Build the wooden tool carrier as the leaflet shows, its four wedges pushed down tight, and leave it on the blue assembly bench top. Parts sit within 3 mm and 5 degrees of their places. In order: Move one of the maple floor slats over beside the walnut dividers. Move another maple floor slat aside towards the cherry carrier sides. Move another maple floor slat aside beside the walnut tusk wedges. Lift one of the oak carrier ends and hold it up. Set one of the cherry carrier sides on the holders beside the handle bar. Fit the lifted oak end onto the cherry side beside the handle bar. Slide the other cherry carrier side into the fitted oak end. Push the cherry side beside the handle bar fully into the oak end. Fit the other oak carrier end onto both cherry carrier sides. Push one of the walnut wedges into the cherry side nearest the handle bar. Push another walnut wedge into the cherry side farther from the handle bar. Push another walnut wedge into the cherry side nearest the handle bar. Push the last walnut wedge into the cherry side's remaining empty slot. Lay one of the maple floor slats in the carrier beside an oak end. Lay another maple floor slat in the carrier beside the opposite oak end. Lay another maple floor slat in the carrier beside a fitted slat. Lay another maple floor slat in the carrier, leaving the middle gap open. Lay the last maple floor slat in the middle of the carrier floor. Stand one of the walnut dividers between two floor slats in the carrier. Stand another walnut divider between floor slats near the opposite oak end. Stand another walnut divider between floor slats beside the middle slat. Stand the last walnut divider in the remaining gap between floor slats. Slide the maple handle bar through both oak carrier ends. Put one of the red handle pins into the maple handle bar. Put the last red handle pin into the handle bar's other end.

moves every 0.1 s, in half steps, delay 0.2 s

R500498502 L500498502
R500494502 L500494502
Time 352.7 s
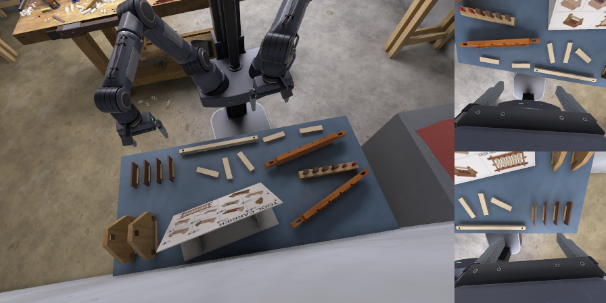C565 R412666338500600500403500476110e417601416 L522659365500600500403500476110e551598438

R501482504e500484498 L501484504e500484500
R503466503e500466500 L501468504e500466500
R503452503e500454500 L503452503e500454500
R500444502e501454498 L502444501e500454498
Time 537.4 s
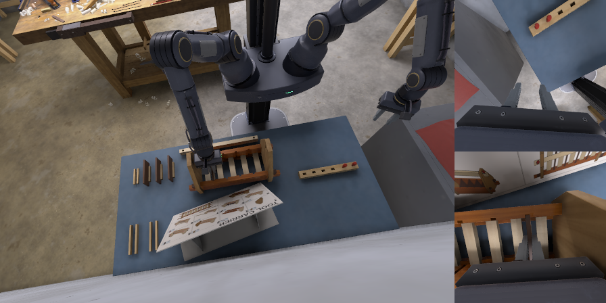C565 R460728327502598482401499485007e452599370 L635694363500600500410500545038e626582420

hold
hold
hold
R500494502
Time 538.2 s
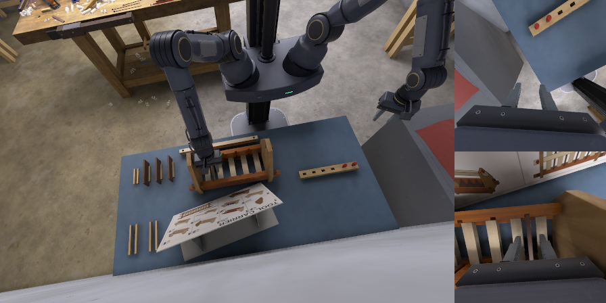C565 R460726327502598482401499485038e452598371 L634694363500600500410500545038e626582420

R498384523
R496376526
R492374527
R486382528
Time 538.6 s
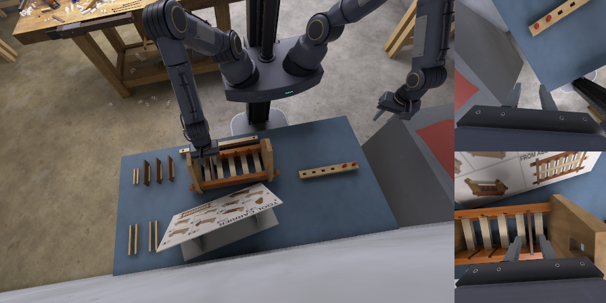C565 R460708331502598482401499485038e450586385 L634694363500600500410500545038e626582420

R463406534
R435446539
R411496539
R396534536
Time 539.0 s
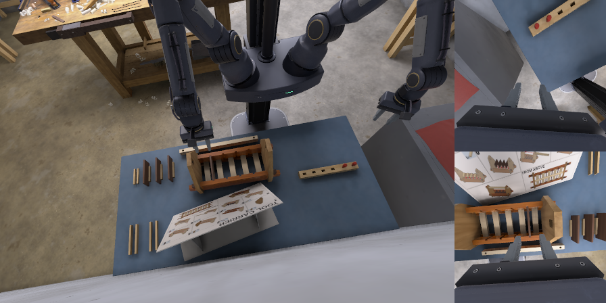C565 R454683338502598482401499485038e450574409 L635694363500600500410500545038e626582420

R392562529
R397572517
R405582499
R414590484
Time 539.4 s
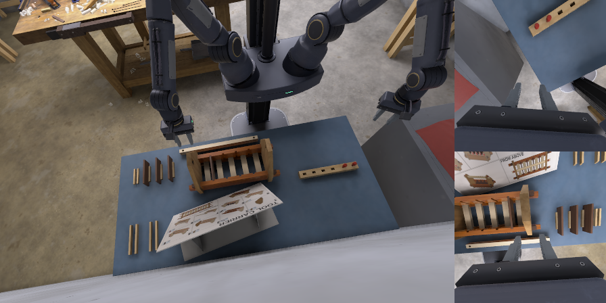C565 R434691344503598482401500485038e444578407 L634694363500600500410500545038e626582420

R424592469500500500500
R431590463
R439582463
R453566468
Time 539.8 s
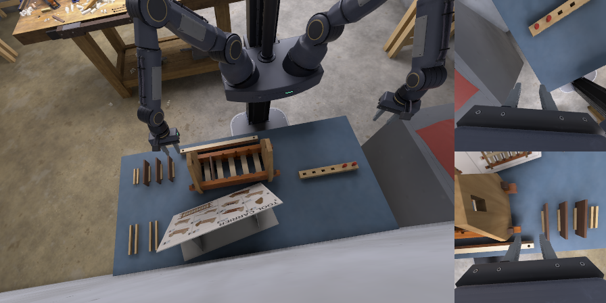C565 R418707341503598482401500485038e435588397 L634694363500600500410500545038e626582420

R468546477
R482528486500500502500
R494512493
hold
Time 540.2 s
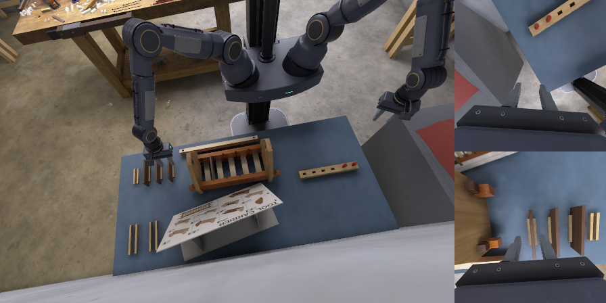C565 R407722334503598483401500485038e427603388 L634694363500600500410500545038e626582420

R500498502
hold
R500500502
R501518498
R503536495
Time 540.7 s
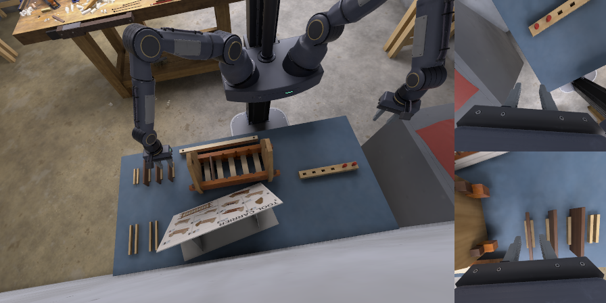C565 R407723333502598483401500485038e427603387 L634694363500600500410500545038e626582420

R503542495
R503532497
R502518500
hold
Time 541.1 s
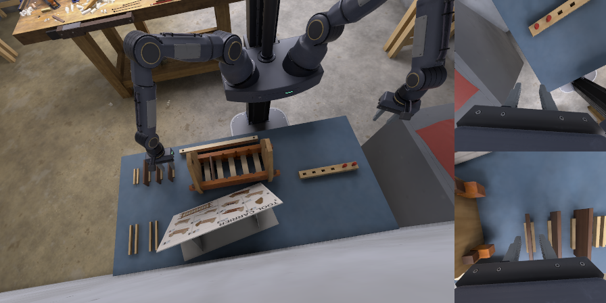C565 R407729332502599483401500485038e425608384 L634694363500600500410500545038e626582420

hold
hold
R500498502500500500462
hold
hold
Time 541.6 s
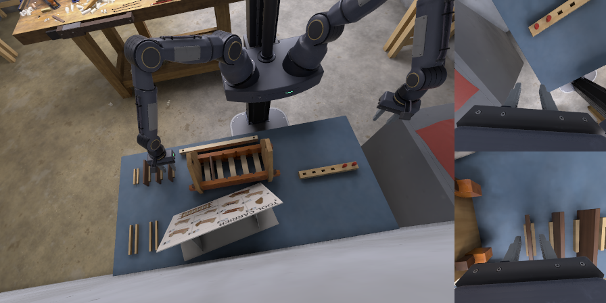C565 R407732332502598483401500485038e425610383 L634694363500600500410500545038e626582420

hold
hold
hold
R500486502
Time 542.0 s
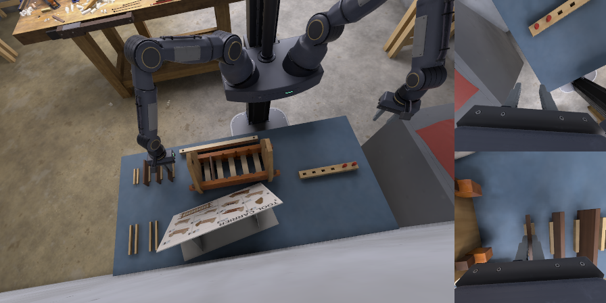C565 R407732332502599483401500485007e425610383 L634694363500600500410500545038e626582420

R500464502
R502436510
R505410528
R515400552
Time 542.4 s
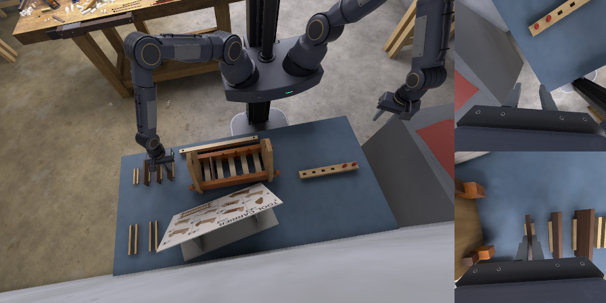C565 R407725333502598483401500485007e427605386 L634694363500600500410500545038e626582420

R523398577
R541408589
R561416590
R586432580
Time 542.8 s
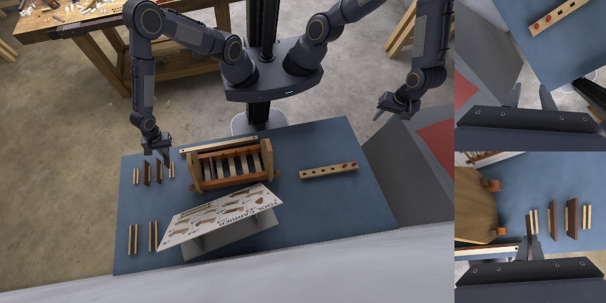C565 R411707344502598483401499485007e431592396 L634694363500600500410500545038e626582420

R609450566
R625472547
R633490531
R638504517
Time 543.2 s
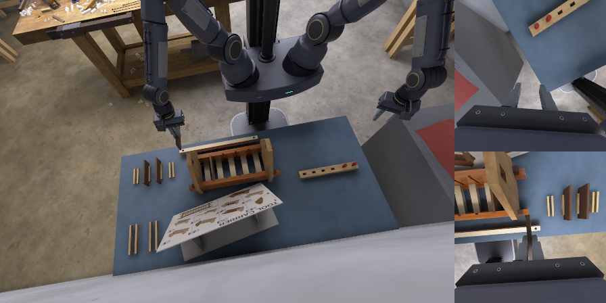C565 R433695359502598483401499485007e446575415 L634694363500600500410500545038e626582420

R638510509
R640516500
R635518487
R631524470e528516413
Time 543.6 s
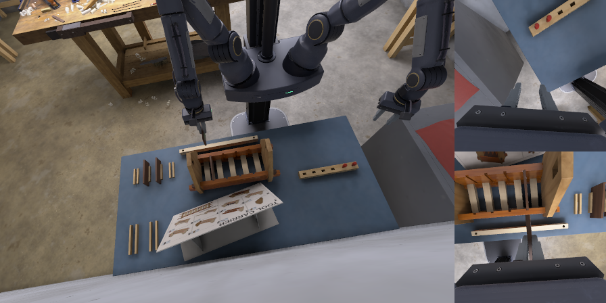C565 R457696361502599483401499485007e450573415 L634694363500600500410500545038e626582420

R624530453
R616534434
R602536419
R584536415
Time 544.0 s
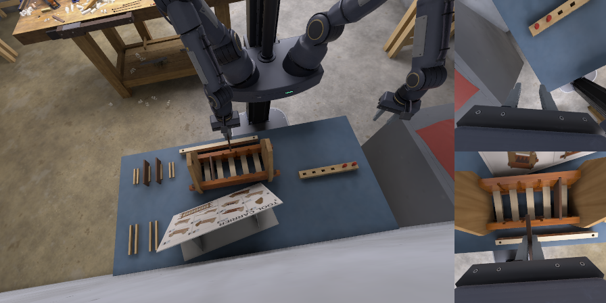C565 R487702351502599483401499484007e460577392 L634694363500600500410500545038e626582420

R567534420
R547528439
R529526466
R516520488
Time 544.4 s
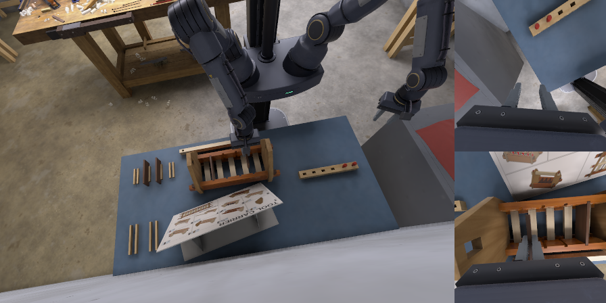C565 R501710335502599483401499485007e470586376 L635694363500600500410500545038e626582420

hold
hold
hold
hold
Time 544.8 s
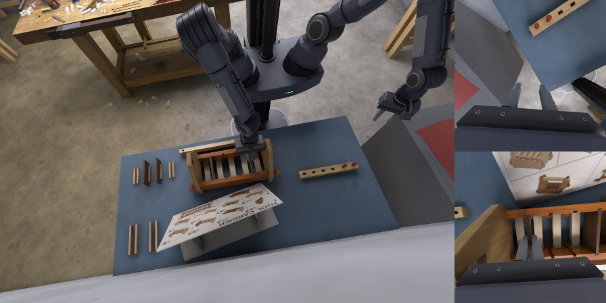C565 R504712334502598483401500485007e473588373 L635694363500600500410500545038e626582420

hold
R496500501
hold
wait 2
R505502503
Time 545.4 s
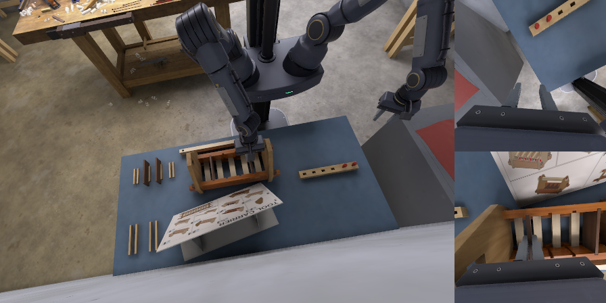C565 R503712334502599483401500485007e473588373 L635694363500600500410500545038e626582420

R509504504498500499500
R509504504
hold
hold
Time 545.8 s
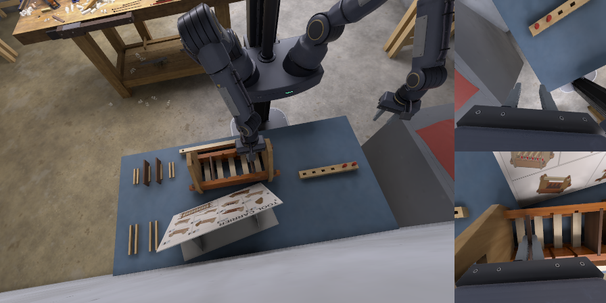C565 R504713334503598482401500485007e474588373 L635694363500600500410500545038e626582420

hold
R499508502
R499518502
R499534502
R498544500
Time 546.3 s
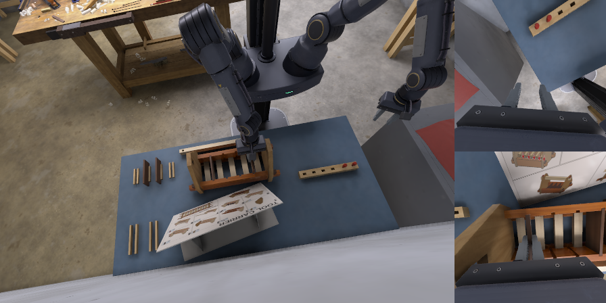C565 R505714334503598482401500485007e476589372 L635694363500600500410500545038e626582420

R498548500500498500500
R499544502
R499534502
R499524502
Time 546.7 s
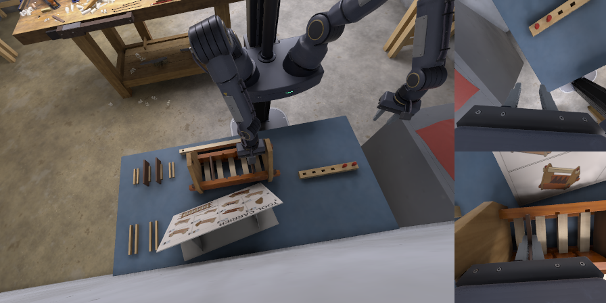C565 R505722334503598482401500485007e480593368 L635694363500600500410500545038e626582420

R498510500
hold
R499502502500500500500
hold
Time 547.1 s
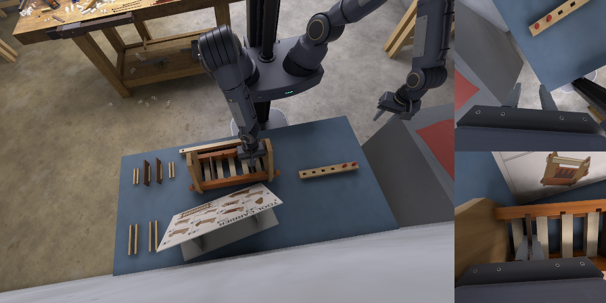C565 R505728334503598482401500484007e485596365 L635694363500600500410500545038e626582420

R499502502500500500531
hold
hold
hold
hold
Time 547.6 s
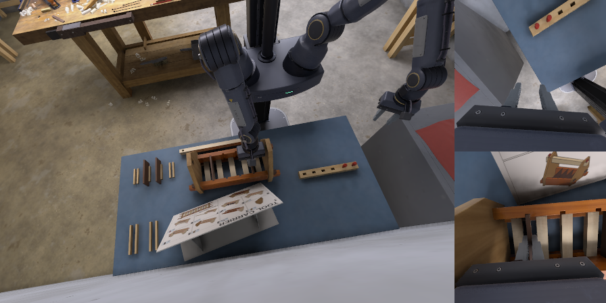C565 R505728334503598482401500485007e485596365 L635694363500600500410500545038e626582420

hold
hold
hold
R499494502
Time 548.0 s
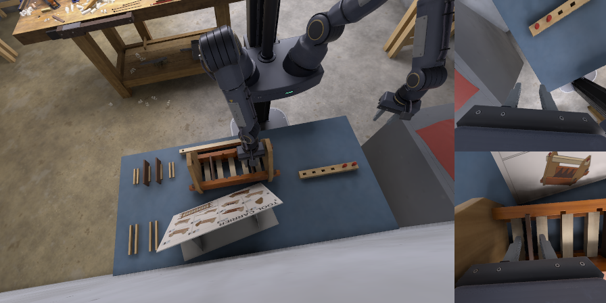C565 R505728334503598482401500484038e485597365 L635694363500600500410500545038e626582420

R497476505
R496454509
R490430517
R481414523e428448557
R455412534e412446571
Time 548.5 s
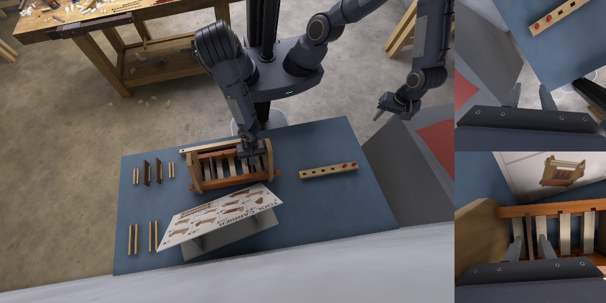C565 R504722335503598482401500485038e479591370 L635694363500600500410500545038e626582420

R426424541e412452579
R398442544
R381460542
R369476537
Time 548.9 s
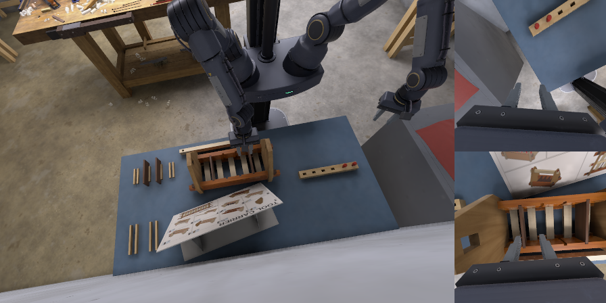C565 R493705342503598482401500484038e462580387 L635694363500600500410500545038e626582420

R368484526
R362490518
R362496507
R362504499
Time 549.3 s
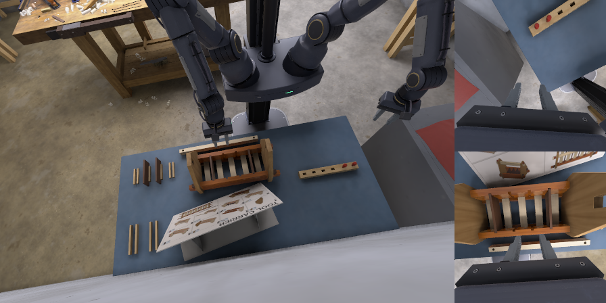C565 R467700349503598482401500485038e448577402 L634694363500600500410500545038e626582420

R363510495
R364512492
R361514487
R364518484
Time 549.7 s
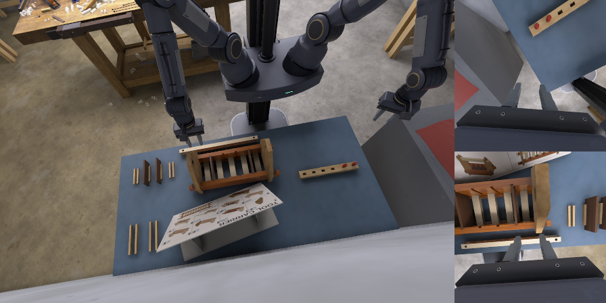C565 R439701348503598482401500485038e439581406 L634694363500600500410500545038e626582420

R370524481
R370530474
R376538467e437574477
R382548457e439588470
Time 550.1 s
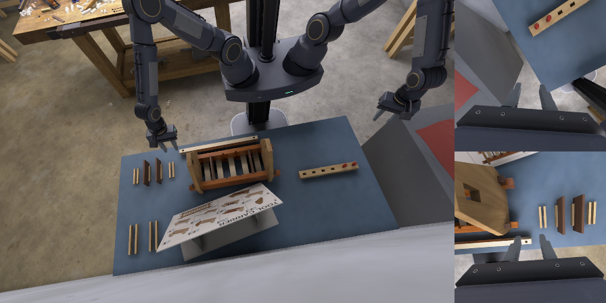C565 R411705344503598483401500485038e427592403 L634694363500600500410500545038e626582420

R390554453500502502500e445598462
R407554451
R425550455
R453536466
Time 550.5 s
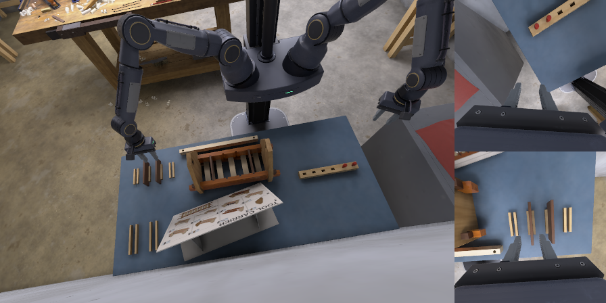C565 R389714337503598483401501485038e418606399 L634694363500600500410500545038e626582420

R472522480
R489508490
R497502497
hold
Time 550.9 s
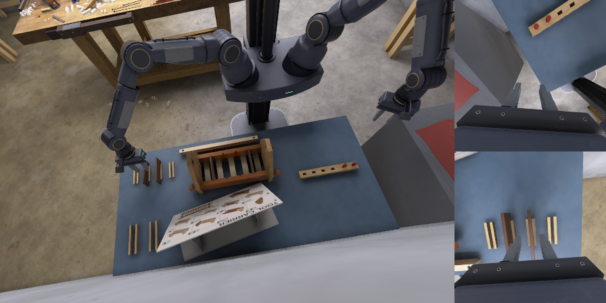C565 R378723330503599483401500485038e413620393 L634694363500600500410500545038e626582420

R502498501500500500500
hold
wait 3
R502496501
hold
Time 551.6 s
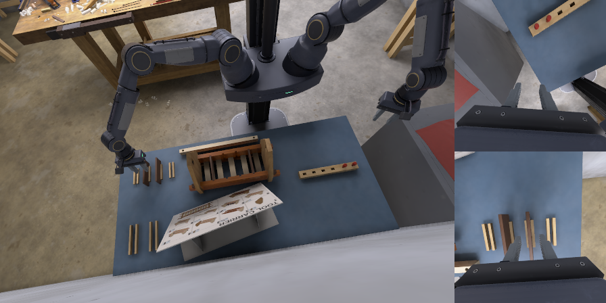C565 R377723329503599483401500485038e413621392 L634694363500600500410500545038e626582420

R502496501
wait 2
R503518497
R503536495
R502544493
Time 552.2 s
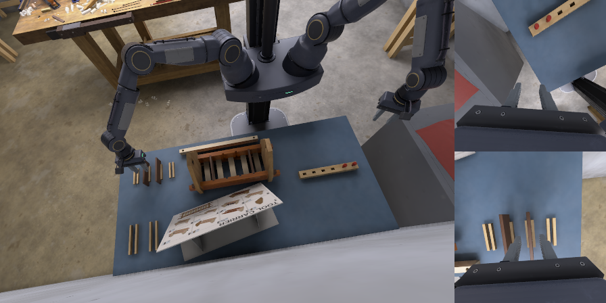C565 R377723329503599483401500485038e413622392 L634694363500600500410500545038e626582420

R503534495
R503518497
hold
hold
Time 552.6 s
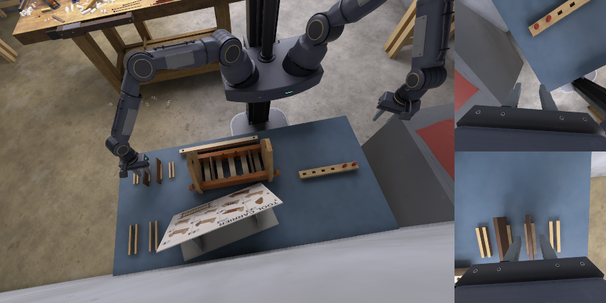C565 R378731328503599483401500485038e412627390 L634694363500600500410500545038e626582420

hold
R500498502500498500462
hold
hold
hold
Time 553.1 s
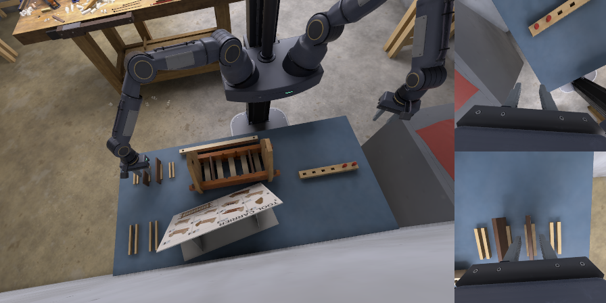C565 R378731327503599483401500484038e412627389 L634694363500600500410500545038e626582420

hold
hold
hold
hold
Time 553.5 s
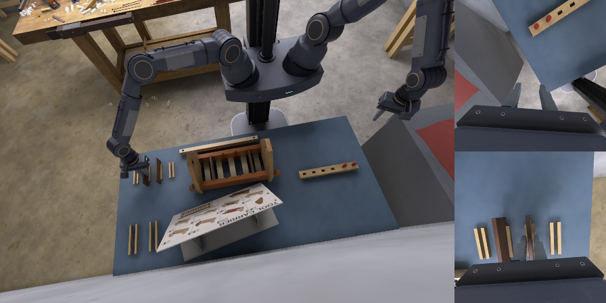C565 R378731327503599483401500484008e412627389 L634694363500600500410500545038e626582420

R503486503
R505464503
R519434502
R548408501
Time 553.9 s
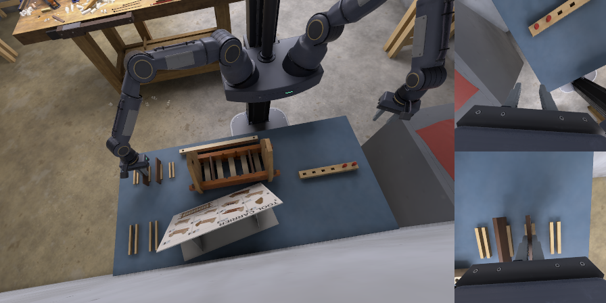C565 R378729328503599483401500484007e413625390 L634694363500600500410500545038e626582420

R568388502
R581386503
R585388502
R593390500
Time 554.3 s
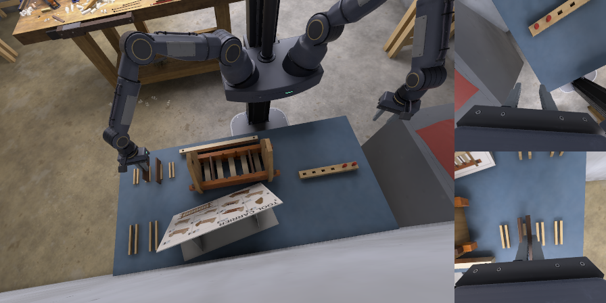C565 R390708327502599483401500484007e420606394 L634694363500600500410500545038e626582420

R597394499
R602398497
R610406495
R616416494
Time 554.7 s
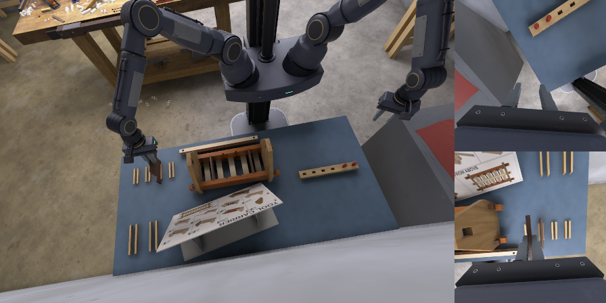C565 R407689327502598483401500484007e429593398 L634694363500600500410500545038e626582420

R620436493
R630454493
R631486498e525484502
R631520505e517494487
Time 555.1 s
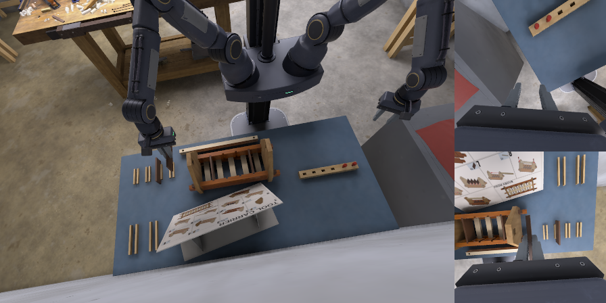C565 R434673325502599483401500484007e442580404 L634694363500600500410500545038e626582420

R620554511e514504472
R611580516e514512455
R599596519e514522441
R589604519e520528429
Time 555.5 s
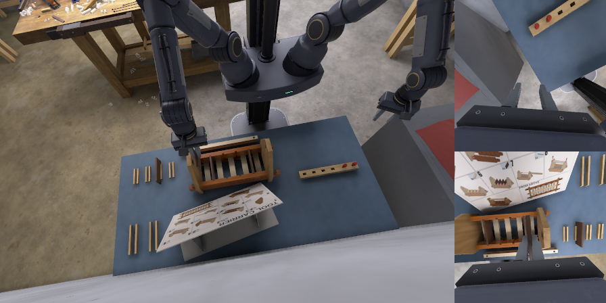C565 R457680326502599483401500484007e445579402 L634694363500600500410500545038e626582420

R566602517e521532427
R543598514e522536429
R523582509e518536440
R509556504
